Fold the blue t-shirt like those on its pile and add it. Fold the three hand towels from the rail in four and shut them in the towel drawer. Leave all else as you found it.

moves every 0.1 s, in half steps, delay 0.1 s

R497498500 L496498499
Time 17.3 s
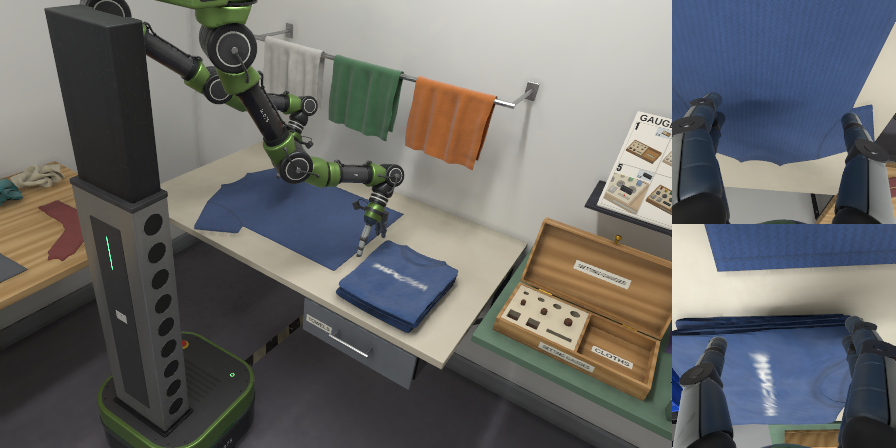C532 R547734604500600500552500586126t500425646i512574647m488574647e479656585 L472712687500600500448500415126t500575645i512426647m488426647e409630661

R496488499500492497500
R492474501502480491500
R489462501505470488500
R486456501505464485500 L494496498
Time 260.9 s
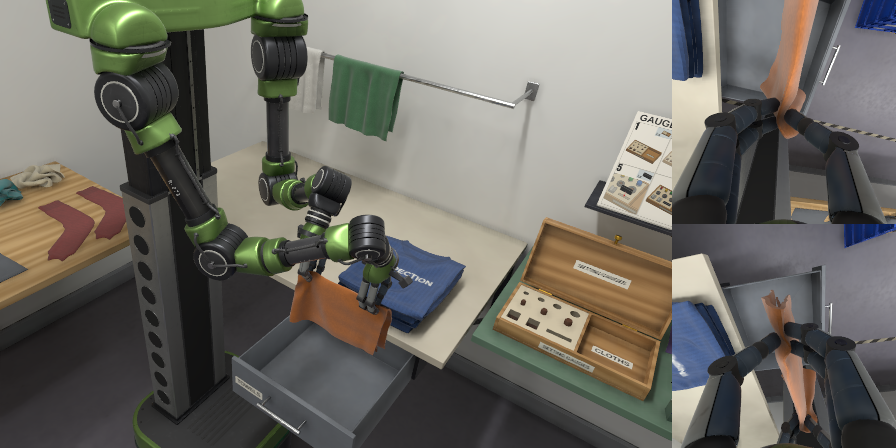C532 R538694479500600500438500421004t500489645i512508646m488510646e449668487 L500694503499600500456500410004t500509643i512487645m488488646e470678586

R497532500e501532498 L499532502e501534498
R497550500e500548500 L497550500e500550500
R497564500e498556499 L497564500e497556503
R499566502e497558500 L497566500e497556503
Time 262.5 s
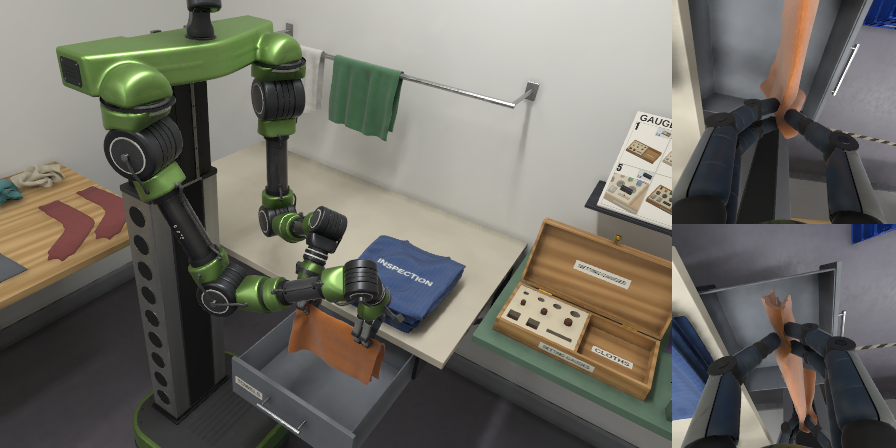C532 R538721480500600500438500422004t500489645i512508646m488510646e449696487 L500721503499600500456500410004t500509643i512487645m488488646e470706586

hold
hold
hold
hold
hold
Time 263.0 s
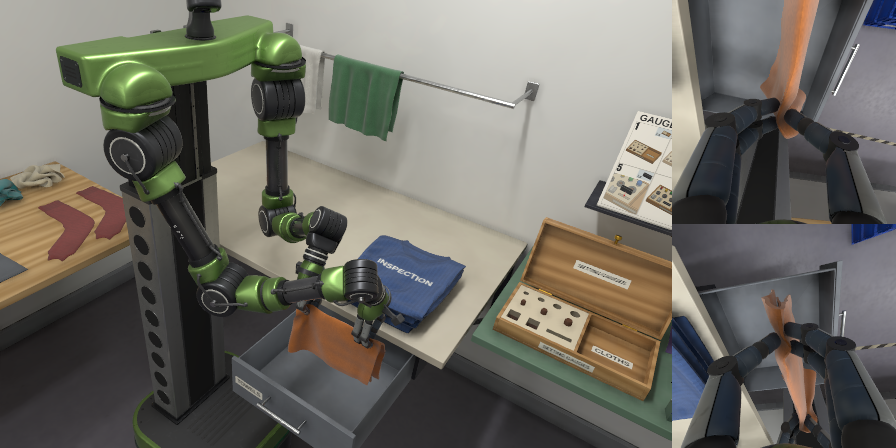C532 R538721480500600500438500422004t500489645i512508646m488510646e449696487 L500721503499600500456500410004t500509643i512487645m488488646e470706586

L497500503
R496502507501500498500 L495504509
R493508518 L491508519501500498500
R488514529504502498500 L488514532504500498500
R483520541505502497500 L485520542505502497500
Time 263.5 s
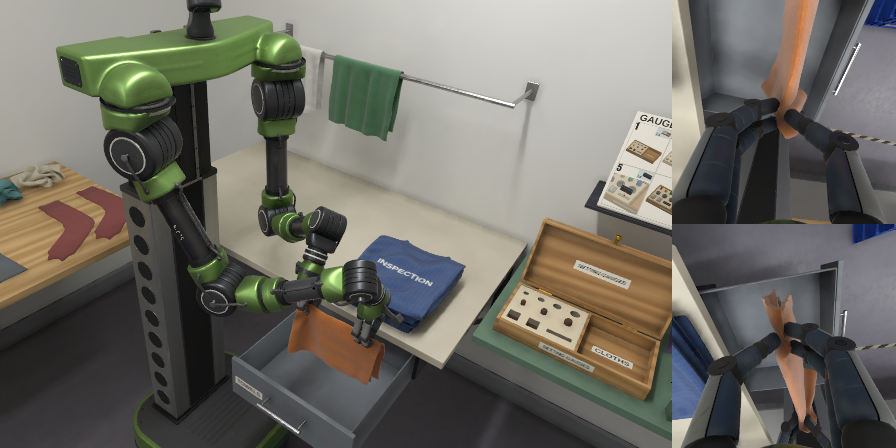C532 R538722480501600500438501421004t500489645i512508646m488510646e448696487 L499722504499600500456500410004t500509643i512487645m488488646e470706587

R482524548507502495500 L483524551507502495500
R483526551507502495500 L483526554508502494500
R484528552507502495500 L484528555508502494500
R487528552508502494500 L486528554508502497500
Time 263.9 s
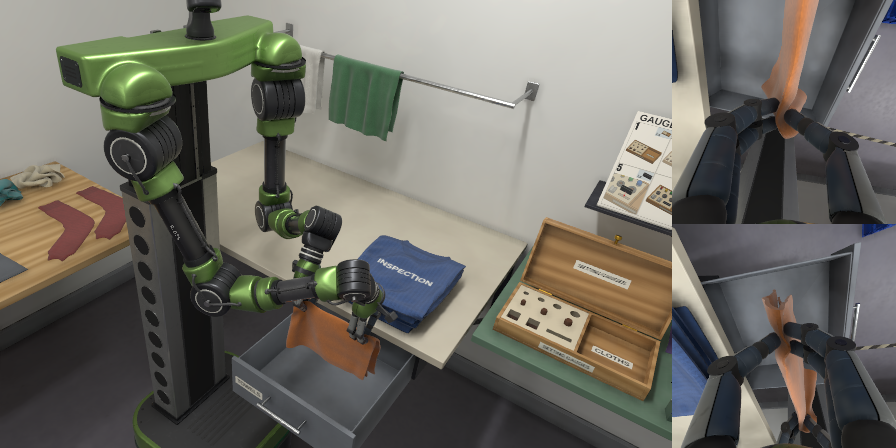C532 R535725487502600503438504422004t500488645i512508646m488510646e443698490 L497725511502600504455504411004t500509643i512487645m488488646e466706593

R488528551508502494500 L490530555507502495500
R491530550508502494500 L493530554507502495500
R494532550508502497500 L496532554508502494500
R499532550510502495500 L498532551510502495500
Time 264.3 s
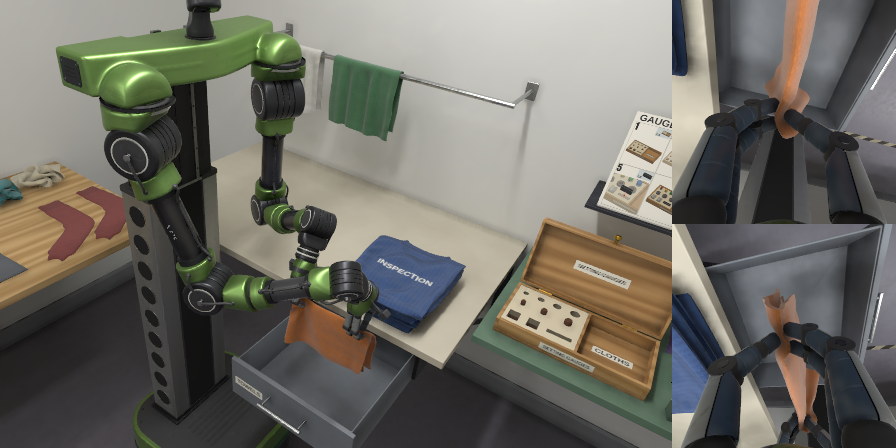C532 R534730496505600507437509423004t500488645i512508646m488510646e438701493 L496730520504600507455508411004t500508643i512487645m488488646e462705601

R504534548510502495500 L504534551510502495500
R508536546508502494500 L509536548508502494500
R513538546508500494500 L513538546508502494500
R517538544508500494500 L516538543508500494500
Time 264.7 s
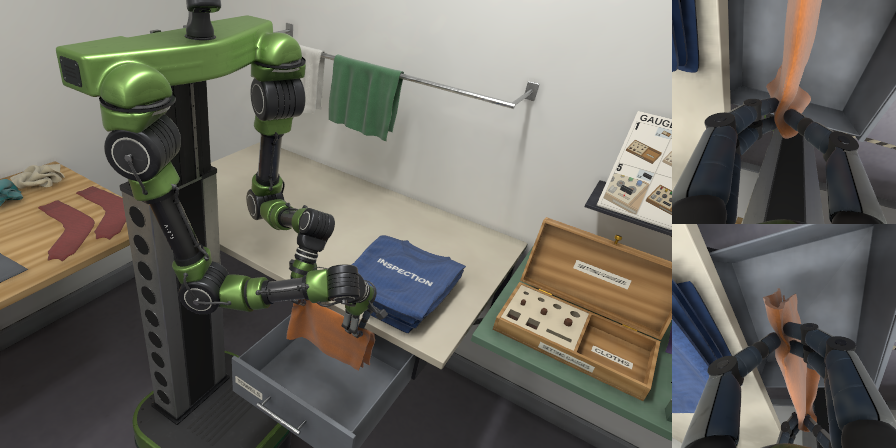C532 R534735503508599512437514424003t500488645i512508646m488510646e435702494 L497736528507599512454514412004t500508643i512487646m488488646e458704607

R521540540508500494500 L520540541508500494500
R521540537508500494500 L521542540507500495500m500512495
R522542535507500495500 L522544535507500495500
R522544532507500495500 L522546532507500495500
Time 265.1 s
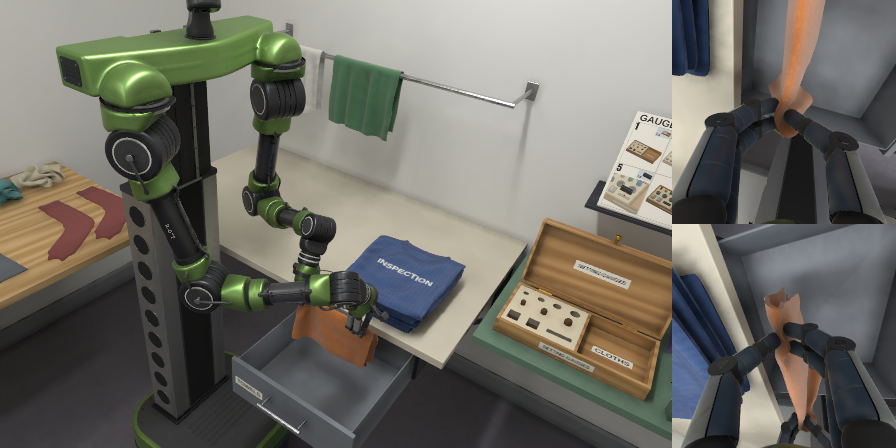C532 R538742510510598516437519425003t500488645i512508646m488510646e435702495 L500742535510598516455519413004t500508643i512487646m488488646e454703610

R522548530 L521548528
R519550527 L519550527
R516554522 L514552523
R511556518 L510556519
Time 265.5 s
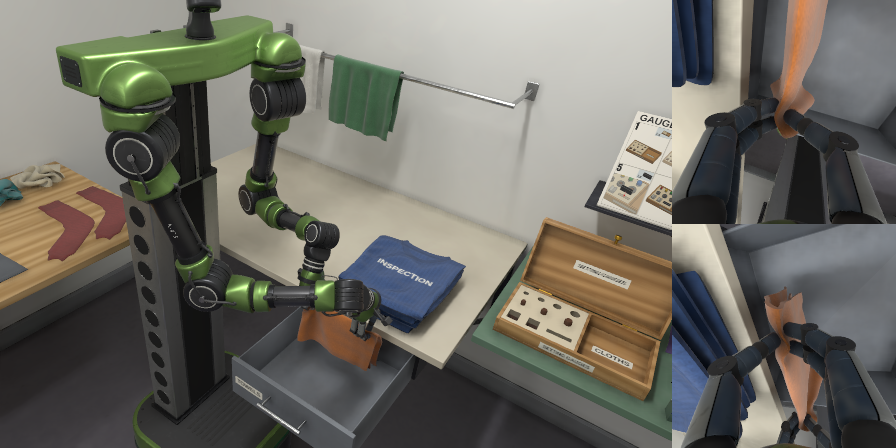C532 R541749515512597519438522425003t500488645i512508646m488510646e438701496 L504750539511598519455522413004t500508643i512487646m488488646e451702611

R505558510 L504558511
R497556500 L497558503
R489554488 L489554488
R483550477 L483550477
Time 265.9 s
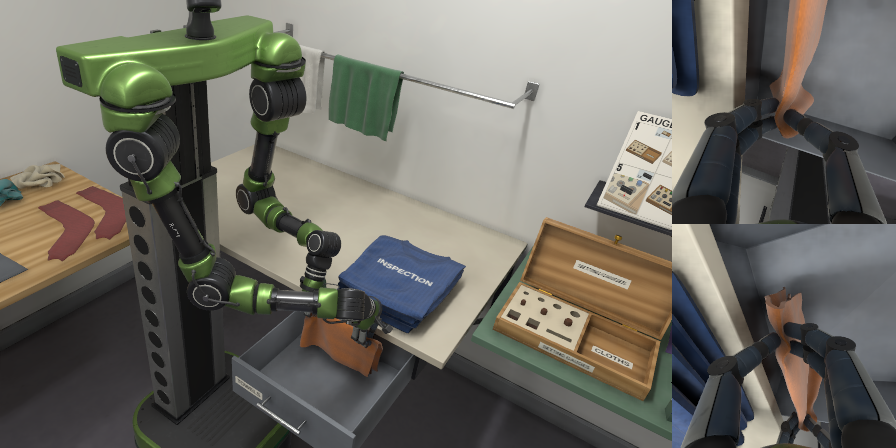C532 R543759517512597519438522425003t500488645i512508646m488510646e439700497 L505759542511597519455522413004t500508643i512487646m488488646e450702611

R478546468 L476546469
R475542462497502500500 L473542464499500502500
R471538460 L470538461496500502500
R470534458496500502500 L470534458495500503500
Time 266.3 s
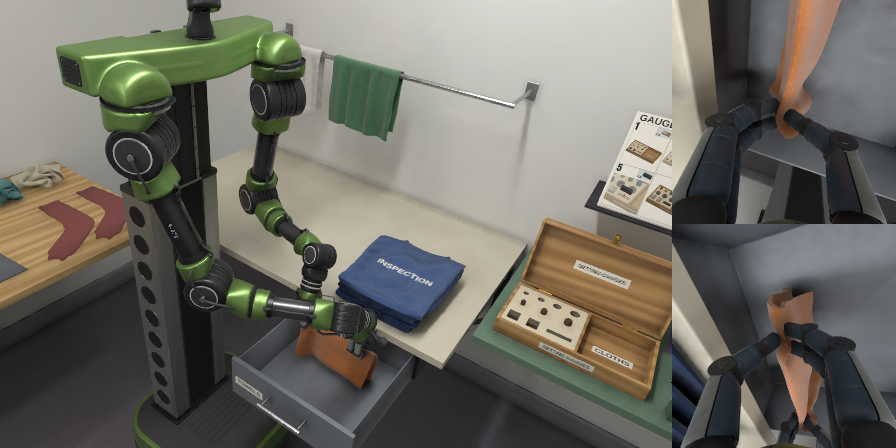C532 R540766513512597519438522425003t500488645i512508646m488510646e437701496 L503767538512597519455522413004t500508643i512487646m488488646e452702611

R471532457495500503500 L470532458495500503500
R471532457495500503500 L470532455495500503500
R471532457495500503500 L468532457495500503500
R470532458 L470532461495502503500
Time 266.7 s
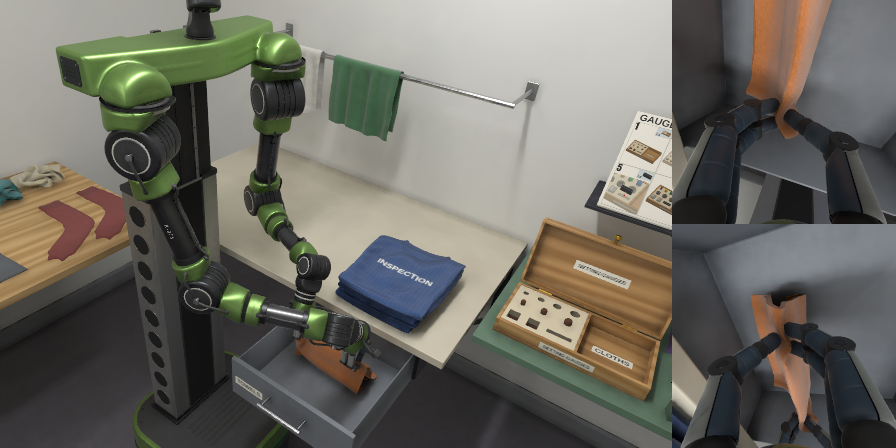C532 R536772506511598516437519425003t500488645i512508646m488510646e435702494 L498772531510598517455520413004t500508643i512487646m488488646e456703610

R478522470496500502500 L478522470
hold
hold
hold
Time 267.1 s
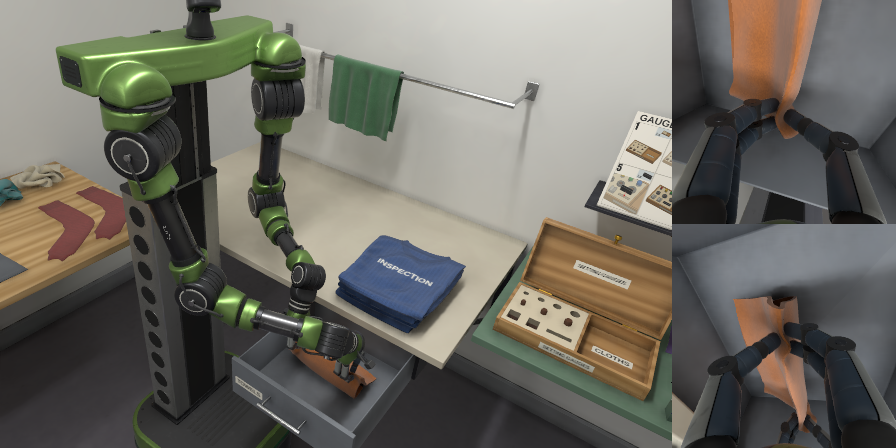C532 R532776501510598514437517424003t500488645i512508646m488510646e433702494 L495776525509598515454517413004t500508643i512487646m488488646e459704608

hold
R490510487499500502500 L489512488499500502500
R482522474 L481524476496500502500
R476532463497500503500 L475532465496500502500
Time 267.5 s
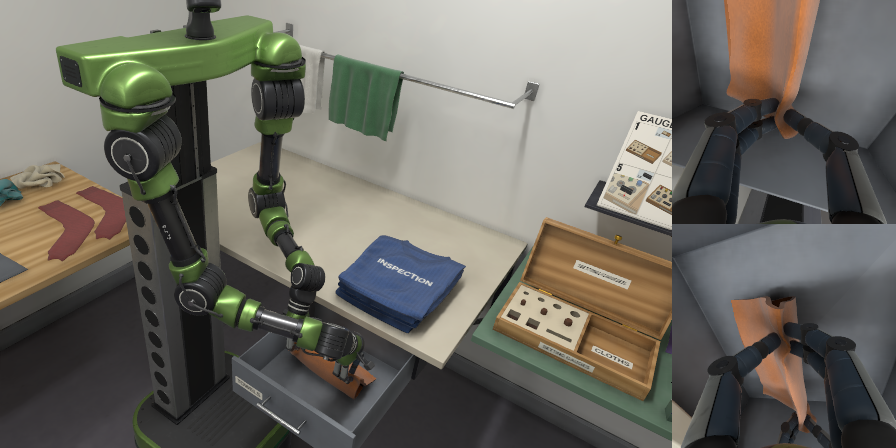C532 R531777500509599514437516424003t500488645i512508646m488510646e433702494 L494777524508599514454517413004t500508643i512487646m488488646e459704608

R473536461496500502500 L473536461495500503500
R473536461495502503500 L473536461495500503500
R471538460495502503500 L472538462495500503500
R473536458495500503500 L471534460495500503500
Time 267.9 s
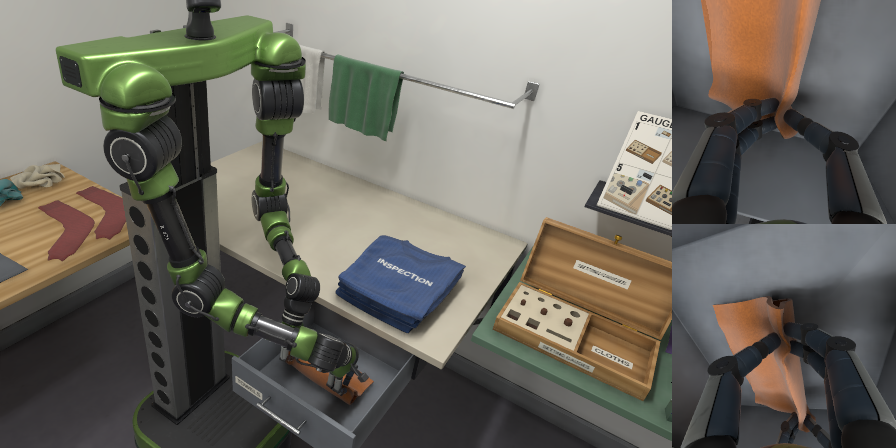C532 R527783493508599512436514424003t500488645i512508646m488510646e432702492 L490783518507599512454514412004t500508643i512487646m488488646e461705605

R470534458495500503500 L470534458495500503500
R471530457495500503500 L468532457495500503500
R470528458495500503500 L468528457495500503500
R475524462 L473524464495500503500
